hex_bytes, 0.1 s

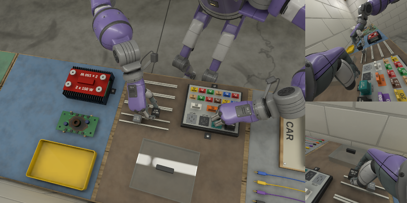R -62 722 257, 41 90 -15, -24 -5 -97, 12, tips 15 27 124, 15 65 125, 7 43 64, -10 42 56. L 149 726 232, -35 94 5, 93 34 12, 0, tips 21 -43 81, 18 -45 123, 6 -43 74, -10 -40 66. Base. Camera 827, -9 92 38, 100 9 0

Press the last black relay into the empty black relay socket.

90B7D7883800800800FFF800800800800800800800800800800800800800800800800800800FFF800800800800800800800800800800800800800800800
